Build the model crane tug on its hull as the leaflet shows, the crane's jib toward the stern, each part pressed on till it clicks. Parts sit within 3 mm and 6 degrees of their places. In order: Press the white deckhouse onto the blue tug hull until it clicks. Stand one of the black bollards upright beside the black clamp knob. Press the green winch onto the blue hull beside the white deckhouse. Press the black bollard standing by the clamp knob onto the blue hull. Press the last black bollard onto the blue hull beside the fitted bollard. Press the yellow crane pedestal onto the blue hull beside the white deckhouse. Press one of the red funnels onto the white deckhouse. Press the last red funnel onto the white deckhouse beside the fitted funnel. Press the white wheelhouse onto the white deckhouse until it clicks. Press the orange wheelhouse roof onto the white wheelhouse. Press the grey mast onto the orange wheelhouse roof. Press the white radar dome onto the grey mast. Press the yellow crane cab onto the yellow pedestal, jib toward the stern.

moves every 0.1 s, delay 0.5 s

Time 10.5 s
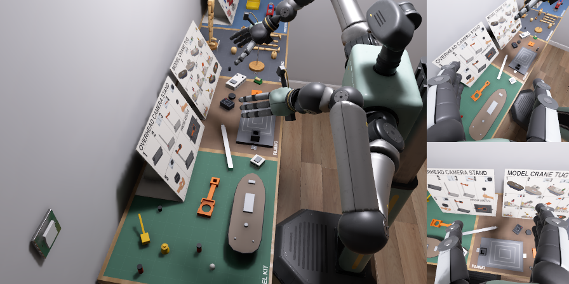C546 R523704564429571500500499600126t500425645i523574647m500574647r477574647e617656623 L541684461463564567591511540126t500576645i523426647m500426647r477426647e582675350

hold
R501498496
hold
hold
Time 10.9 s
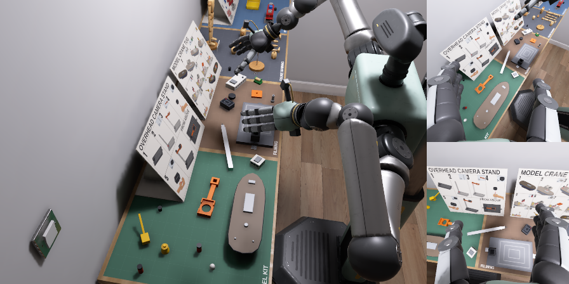C546 R523704556429571500499499600126t500425645i523574647m500574647r477574647e617656616 L541684454462565567591511540126t500576645i523426647m500426647r477426647e582674343

hold
hold
hold
Ri500504498r500504498
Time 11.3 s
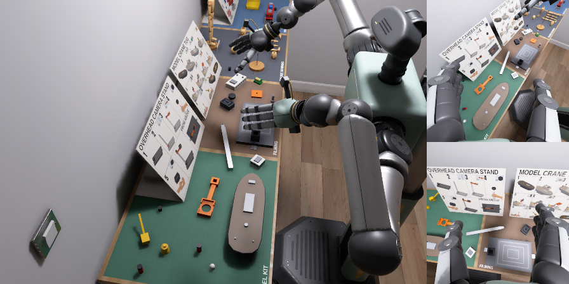C546 R523704557429571499499500600126t500425645i523574647m500574647r477574647e616655616 L541684455462565566591511541126t500576645i523426647m500426647r477426647e583675343

Ri500513494r500513494
Ri500518490r500518490
Ri500524485r500524485
Ri500516489r500516489
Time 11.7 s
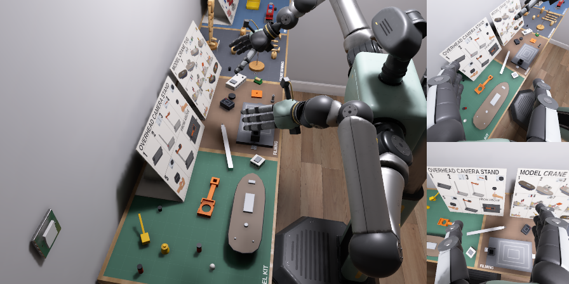C546 R523704557429571499499500600126t500425645i523574647m500574647r477574647e616655616 L541684455462565566591511540126t500576645i523426647m500426647r477426647e583675343

Ri500512491r500512491
hold
hold
R502499504500505498500t500502500m500499500
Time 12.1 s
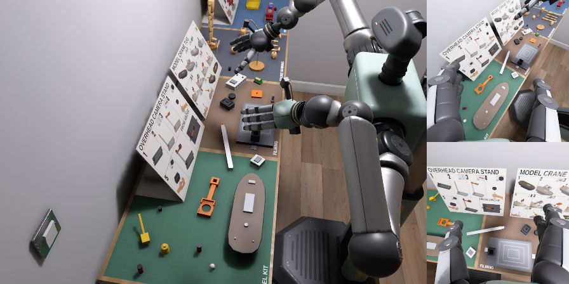C546 R523704557429571500499500600126t500425645i523591638m500574647r477591638e616655616 L541684455462565566591511540126t500576645i523426647m500426647r477426647e583675343

R502500510500510495500t500505500m500495500e492484490
R500509517500515492500t500508500m500492500e489479486
R497519523499518489500t500510500m500490500e486479484
R494529529498520488500t500511500m500490500e482484486
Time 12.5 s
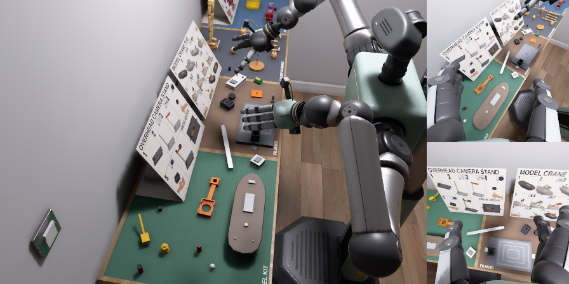C546 R523704557429571499499500600126t500424645i523602629m500574647r477602629e616655616 L541684455462565566591511540126t500576645i523426647m500426647r477426647e583675343

R492536534497521488500t500509500m500490500e478494489
R491540538496523489500t500507499m500489499e475504493
R491541541495525490500t500506499m500489499e474510494
R492540542495526492500t500506500m500491500e476512496
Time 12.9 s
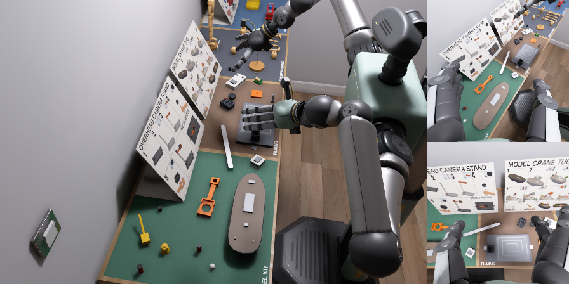C546 R522708564439579513519499598116t500432645i523602629m500566647r477602629e612648611 L542684455462565566591511541126t500576645i523426647m500426647r477426647e583675343

R495539543496526494500t500507500m500496500
R497539544496528495500t500508500m500497500
R498538544496528496500t500501500i500500501m500491500r500500501
R500537545497529498500t500515500i500496504m500470496r500496504
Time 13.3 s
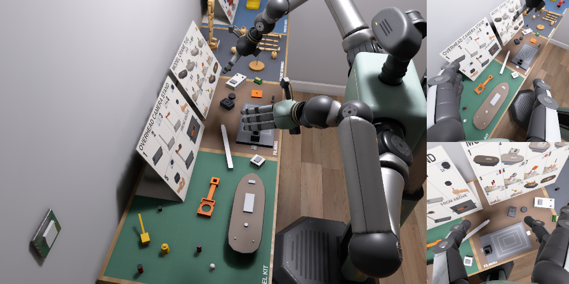C546 R518726581461589525552499586093t500441645i523602629m500553646r477602629e602648607 L541684455462565566591511541126t500576645i523426647m500426647r477426647e583675343

R503535544499530499500t500499500i500499500m500501500r500499500
R506533543500530500500t500502499
R509532541500530500500t500502499i500503497m500512501r500503497e484518496
R512531540501530500500t500501499m500507500
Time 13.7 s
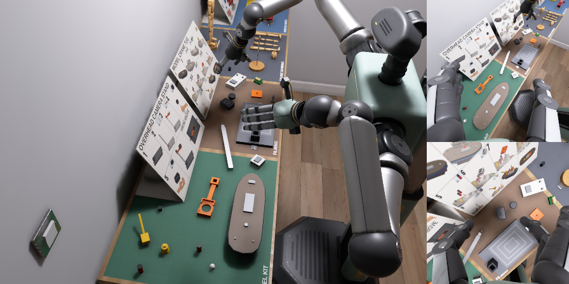C546 R516743600481593531582498557081t500448645i523603629m500547646r477603629e594656606 L541684455462565566591511541126t500576645i523426647m500426647r477426647e583675343

R513530537502529500500i500504496r500504496
R515528534503528500500t500499500i500504496r500504496
R516527530503526499500
R515525526503524499500
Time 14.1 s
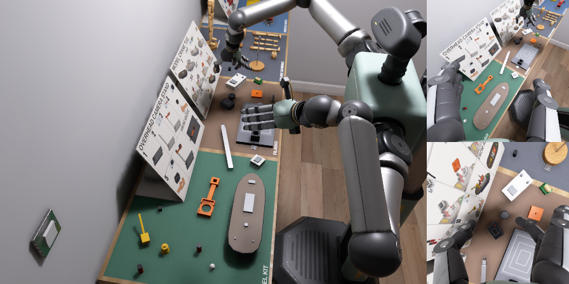C546 R518758619497594535599497515075t500451645i523599633m500544647r477599633e587665606 L541684455462565566591511541126t500576645i523426647m500426647r477426647e583675343

R513523521502521499500
R511521516502518499500
R509520513501515500500
R505516508501510500500
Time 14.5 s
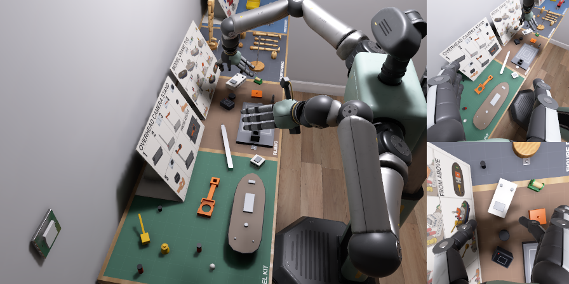C546 R524771634514592536596497472077t500452645i523599632m500546646r477599632e581674604 L541684455462565566591511541126t500576645i523426647m500426647r477426647e583675343

R502512504500506500500
R501506501
hold
hold
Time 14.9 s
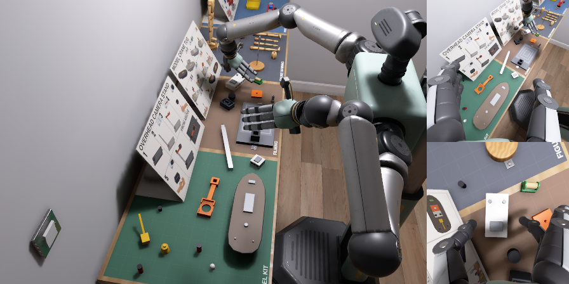C546 R529782643525591532583497444077t500452645i523599632m500546646r477599632e575684600 L541684455462565566591511540126t500576645i523426647m500426647r477426647e583675343

hold
hold
hold
R500499499
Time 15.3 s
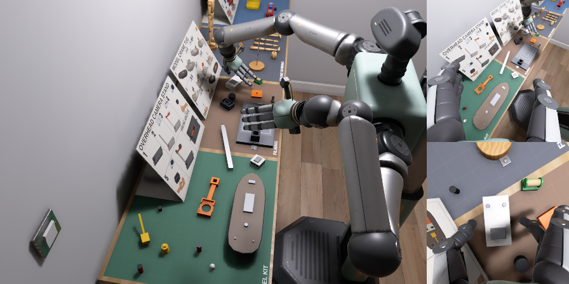C546 R529785643527591531581496442077t500452645i523599632m500546646r477599632e573688599 L541684455462565566591511540126t500576645i523426647m500426647r477426647e583675343

hold
hold
hold
R502504500t500504500i500504497m500496500r500504497
R502510500501500499500t500505500m500495500
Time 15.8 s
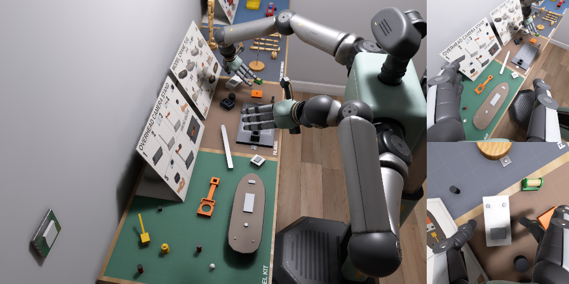C546 R529785643526591531581496442077t500452645i523599632m500546646r477599632e573688598 L541684455462565566591511540126t500576645i523426647m500426647r477426647e583675343

R501514499m500495500
R501515499t500504500m500495500
R502512500t500505500m500495500
R502507500m500495500
R501503499t500505500m500495500
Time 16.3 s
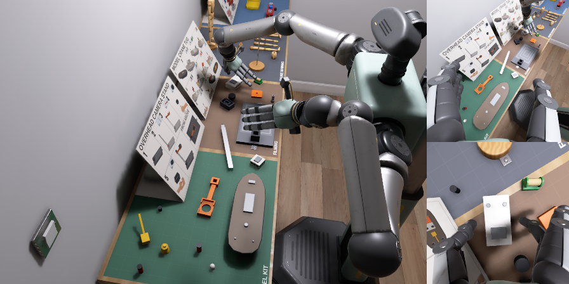C546 R529786643527591531581496442074t500453645i523600631m500545646r477600631e572690598 L541684455462565566591511540126t500576645i523426647m500426647r477426647e583675343

Rt500505500m500495500
R501499499t500505500m500495500
Rt500505500m500495500
Rt500505500m500495500
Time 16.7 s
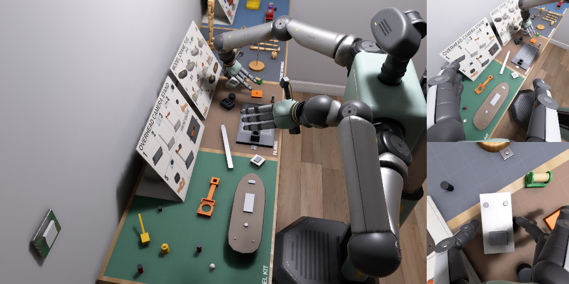C546 R529792643527591532581496442062t500458645i523603629m500539646r477603629e571694596 L541684455462565566591511540126t500576645i523426647m500426647r477426647e583675343

Ri500499501m500492499r500499501
Rt500515497i500496503m500476494r500496503
Rt500525493i500494505m500463486r500494505
Rt500527492i500494505m500461484r500494505
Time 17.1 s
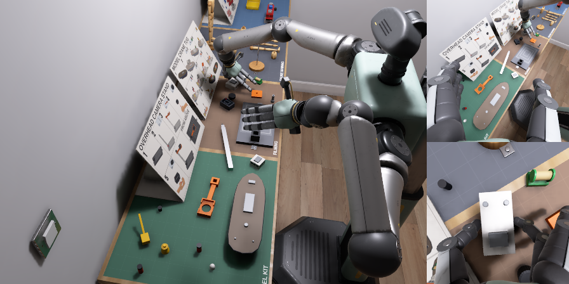C546 R529793643527591532581496442053t500463645i523603629m500534647r477603629e571694596 L541684455462565566591511540126t500576645i523426647m500426647r477426647e583675343

Rt500529491i500494505m500460483r500494505
Ri500494505r500494505
Ri500493505r500493505
Ri500493505r500493505
R501497499
R501491498i500496502r500496502
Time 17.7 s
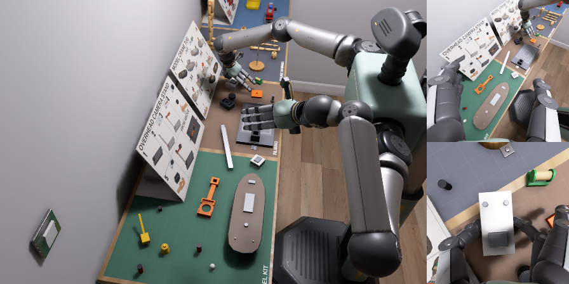C546 R529793643527591532581496442049t500465645i523596634m500532646r477596634e571694596 L541684455462565566591511540126t500576645i523426647m500426647r477426647e583675343

R501483496
R502478491500498500500
R502474484500494500500i500496502r500496502
R502474476500487500500i500495503r500495503
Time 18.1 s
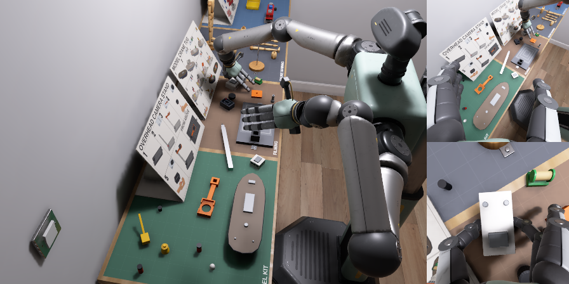C546 R529793643527591532581496442049t500465644i523589640m500532646r477589640e571694596 L541684455462565566591511540126t500576645i523426647m500426647r477426647e583675343

R502476469500481500500
R502478459499476500500
R502480451499472500500
R503483447500470500500
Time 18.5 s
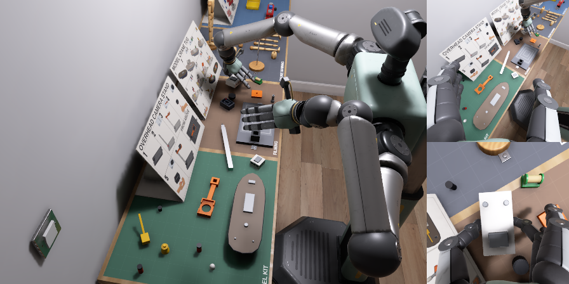C546 R529784639526591533584496445049t500465644i523586641m500532646r477586641e574686600 L541684455462565566591511540126t500576645i523426647m500426647r477426647e583675343

R504486445500470500500
R503489443499470499500e502486498
R503491443499469499500e498486495
R503493443500469500500
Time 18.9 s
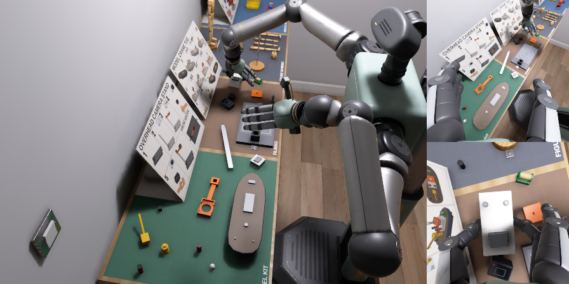C546 R529775623512591540598496478049t500465644i523581644m500532646r477581644e583675606 L541684455462565566591511540126t500576645i523426647m500426647r477426647e583675343

R503494441500469500500
R503494442499469500500
R503495444499469500500
R503496443499470500500e486492485
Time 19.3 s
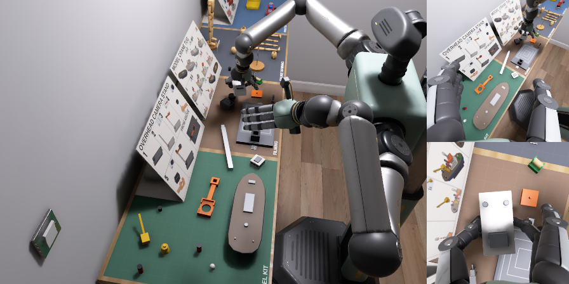C546 R530770599494591541597496524049t500465644i523581644m500532646r477581644e586669606 L541684455462565566591511540126t500576645i523426647m500426647r477426647e583675343

R503497443499470500500
R502497443499469500500
R502498443500469500500
R503498443500469500500
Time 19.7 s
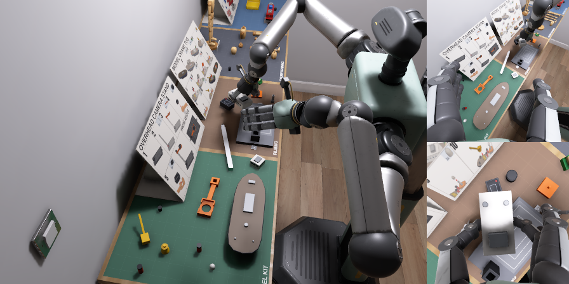C546 R531767573475591534575496566049t500465644i523581644m500532646r477581644e582666603 L541684455462565566591511540126t500576645i523426647m500426647r477426647e583675343

R503498443499469500500e485497481
R502499442499469500500
R502499443499469500500
R502499443499469500500
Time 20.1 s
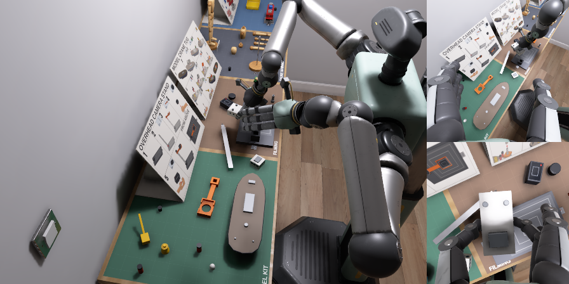C546 R532767548463591519537496593049t500465644i523581644m500532646r477581644e575664595 L541684455462565566591511540126t500576645i523426647m500426647r477426647e583675343

R501499444499470500500
R501500444499469500500e486505480
R501501443499469500500e486504478
R501501444499470500500
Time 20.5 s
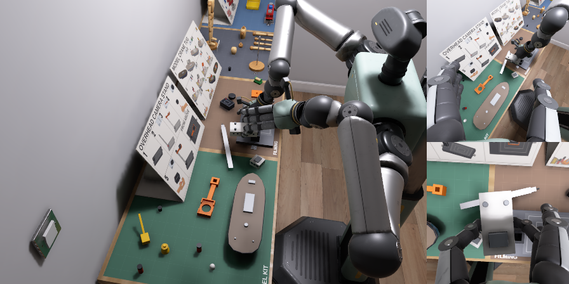C546 R533766522459591500491496599049t500465644i523581644m500532646r477581644e567664585 L541684454462565566591511540126t500576645i523426647m500426647r477426647e583675343

R501501444499469500500
R501502446499469501500
R501503449499471501500
R501503453499473500500
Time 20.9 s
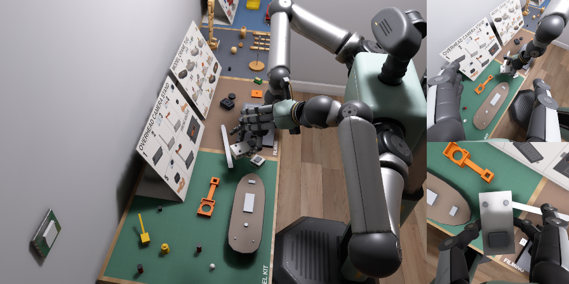C546 R533767496464592482447496585049t500465644i523581644m500532646r477581644e561666575 L541684454462565566591511541126t500576645i523426647m500426647r477426647e583675343

R501503458499476500500
R501503465499480501500
R501504471499483501500
R501505476500487500500
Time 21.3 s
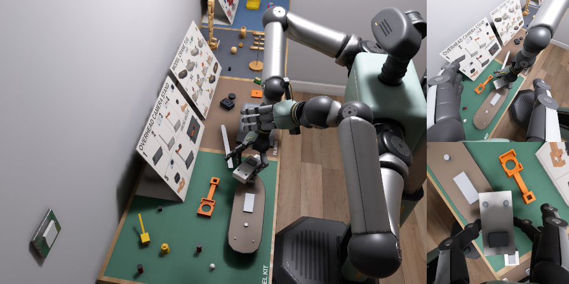C546 R534768472476592467415497552049t500465644i523581644m500532646r477581644e555669562 L541684454462565566591511541126t500576645i523426647m500426647r477426647e583675343

R501506481500492500500
R502507486499496500500
R502508491
R501505497
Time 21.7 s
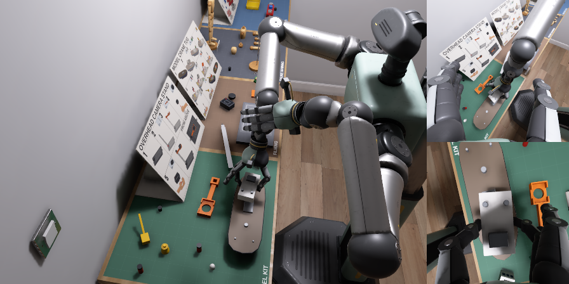C546 R534770455488591461403497523049t500465644i523581644m500532646r477581644e552672551 L541684454462565566591511541126t500576645i523426647m500426647r477426647e583675343

R501501500
hold
hold
hold
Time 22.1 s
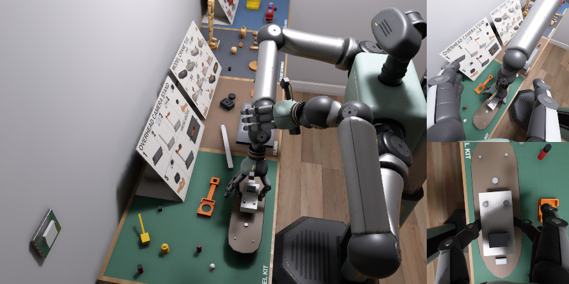C546 R534774448492591460401498515049t500465644i523581644m500532646r477581644e550675545 L541684454462565566591511541126t500576645i523426647m500426647r477426647e583675343

hold
R501499502
hold
hold
R501499501
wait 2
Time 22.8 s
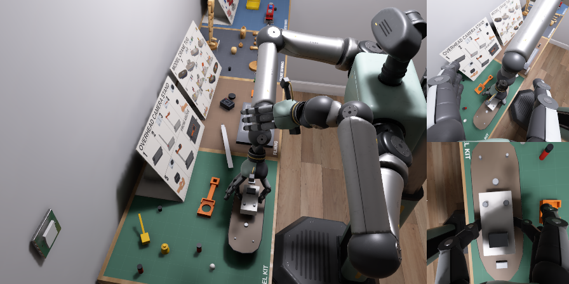C546 R534775448491591460401498516049t500465644i523581644m500532646r477581644e550676544 L541684454462565566591511540126t500576645i523426647m500426647r477426647e583675343

R501502503501500501500
R500505505
R501504503
R501501501
hold
R501499501
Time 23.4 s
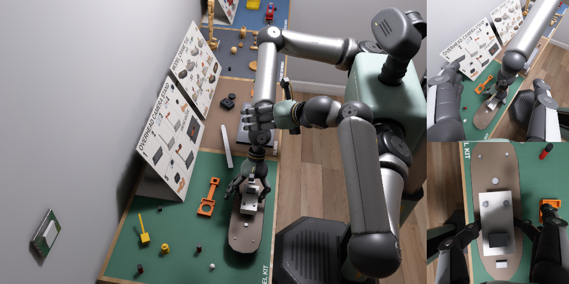C546 R534775449491591460401497516049t500465644i523581644m500532646r477581644e550676544 L541684454462565566591511540126t500576645i523426647m500426647r477426647e583675343

hold
R501501501
R502503501
R502504500
R501503500
hold
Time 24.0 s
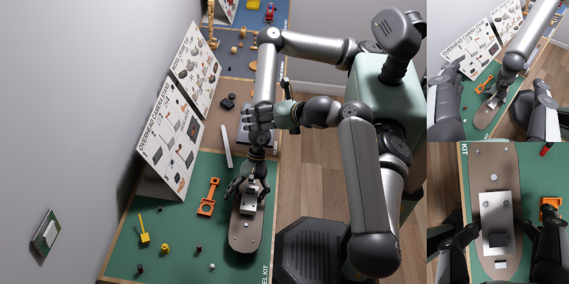C546 R534776449491592461401497516049t500465644i523581644m500532646r477581644e550676545 L541684454462565566591511540126t500576645i523426647m500426647r477426647e583675343

hold
R501499501
hold
Rt500533489m500454478
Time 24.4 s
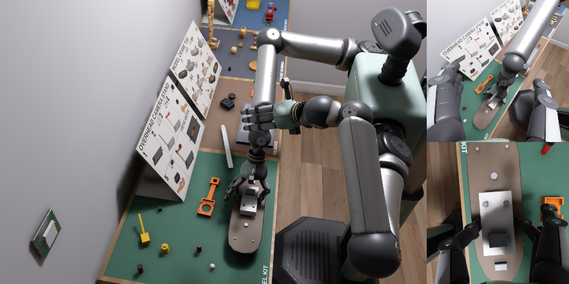C546 R534778449491592461401497516049t500465644i523581644m500532646r477581644e550678544 L541684454462565566591511540126t500576645i523426647m500426647r477426647e583675343

R501501501t500541483m500444467
R501504501t500542482m500443465
R501505501t500543481m500442464
R501506501501500500500
R501508502t500542482
R501510502
R500512502
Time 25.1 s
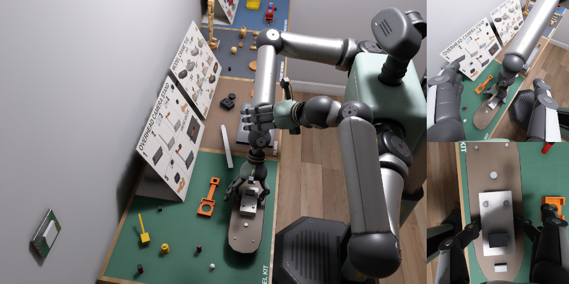C546 R534779449491591461401497516048t500465644i523581644m500532646r477581644e550678544 L541684454462565566591511540126t500576645i523426647m500426647r477426647e583675343

R500514502
R500516502
R500500500500500500500
R500500501501500500500
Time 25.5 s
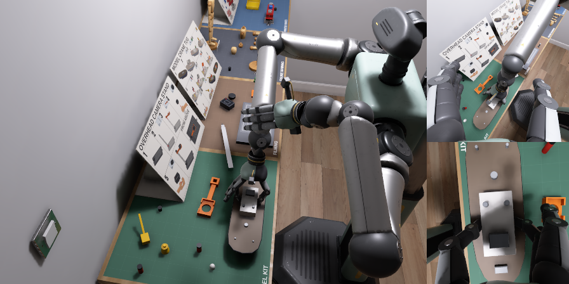C546 R534779449490591461401496516048t500466644i523581644m500532646r477581644e550679544 L542684455462564566591511540126t500576645i523426647m500426647r477426647e583675343

hold
hold
hold
hold
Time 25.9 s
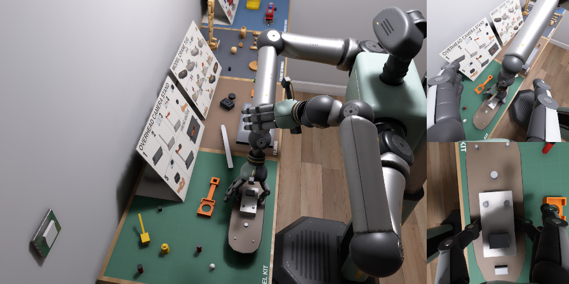C546 R534779449491591460401497516048t500466644i523581644m500532646r477581644e550679544 L542684455462564566591511541126t500576645i523426647m500426647r477426647e583675343

R501499501
R501496501 L501500501
hold
R501496501500500500500
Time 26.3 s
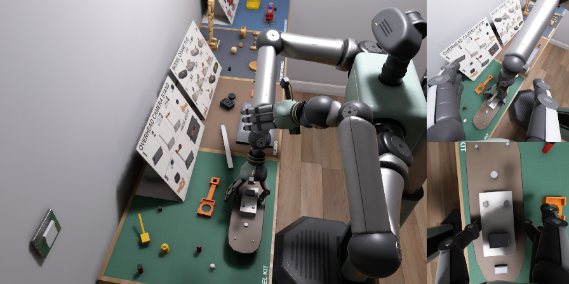C546 R534779449491591461401496515048t500466644i523581644m500532646r477581644e550678544 L542684454462564566591511540126t500576645i523426647m500426647r477426647e583675343

hold
hold
R501497501t500533488m500453477
R501498501t500512498m500482496
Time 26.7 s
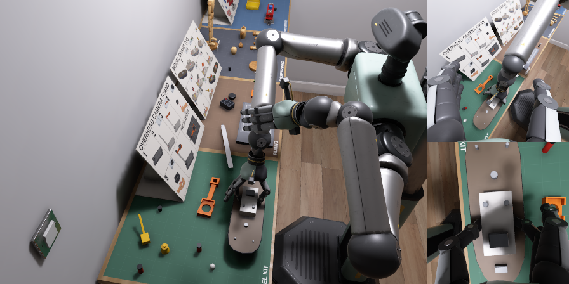C546 R534779449491592461401496515048t500466644i523581644m500532646r477581644e550678544 L541684454462565566591511541126t500576645i523426647m500426647r477426647e583675343

Rt500499500m500500501
R501497501
R501494501m500500499
R501490501t500500499m500500499
R501483501t500498500m500502499
R502478501t500494500i500507496m500507500r500507496
R502485501t500493500i500512493m500508500r500512493
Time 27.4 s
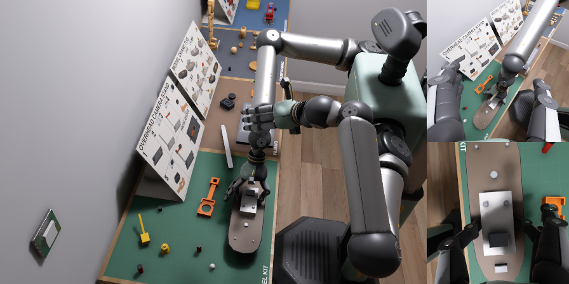C546 R534778449491592461401496516053t500463644i523581644m500534647r477581644e550678544 L541684455462565566591511540126t500576645i523426647m500426647r477426647e583675343

Rt500495500i500516489r500516489
R501499500i500514490r500514490
Rt500499501
R502498502t500502501i500508493m500498501r500508493
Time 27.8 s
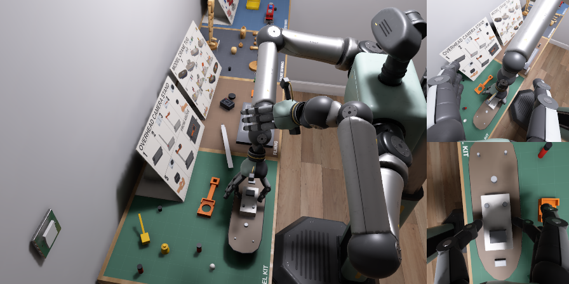C546 R534772449490592461401496516056t500461644i523582644m500536646r477582644e551674545 L541684454462565566591511540126t500576645i523426647m500426647r477426647e583675343

R502494509500501500500t500506501m500494501
R501489517499504500500t500510500m500491500
R500488528499511501500t500512500m500489500
R500491538498517501500t500504500m500494499
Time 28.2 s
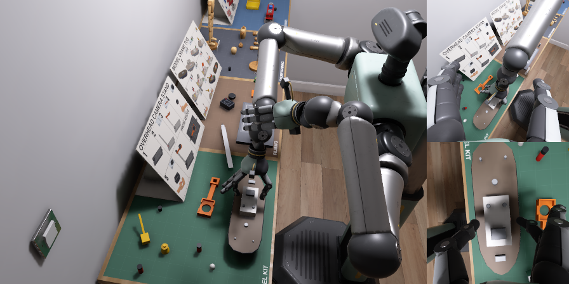C546 R534771449491592461401497516067t500457644i523599633m500542646r477599633e551673545 L541684454462565566591511541126t500576645i523426647m500426647r477426647e583675343

R500492549497522501500t500517496i500500499m500474493r500500499
R499493558497525501500t500502500i500503497m500498500r500503497
R500495561497525502500t500503500m500500501r500503497
R500496562498525502500i500502498r500502498e523496546
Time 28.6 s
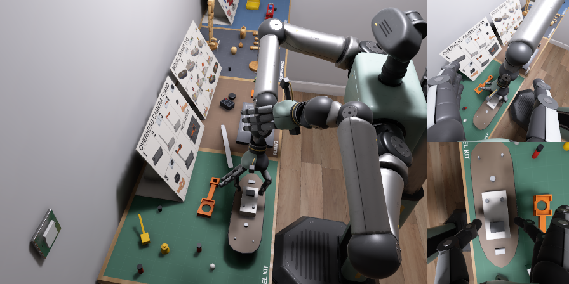C546 R534767456487591461403496523052t500464645i523600632m500534647r477600632e552670552 L541684454462564567591511540126t500576645i523426647m500426647r477426647e583675343

R499496562498525502500i500503498m500503501r500503498e525495541
R499497562498525503500e527498540
R499498563498525503500i500504496e529501539
R499499562499524503500i500503497r500503497e529501534
